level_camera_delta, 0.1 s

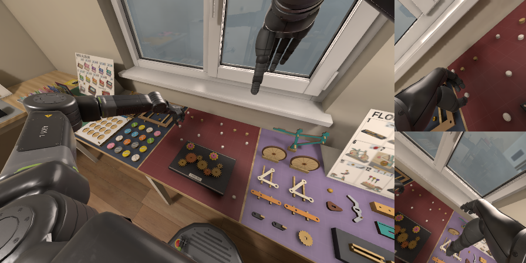R 138 143 299, 0 100 0, 40 0 92, 96, tips 15 -12 123, 21 106 124, 4 106 125, -13 107 122, -28 104 102. L -120 524 557, 1 100 0, -49 0 -87, 20, tips 15 -30 125, 24 -64 126, 6 -64 125, -10 -40 66, -22 -39 60. Camera 575, -2 74 67, 100 3 0

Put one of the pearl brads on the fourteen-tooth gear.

R500500500 L497504507500497500500t500500500i500500500m500500500r500500500l500500500
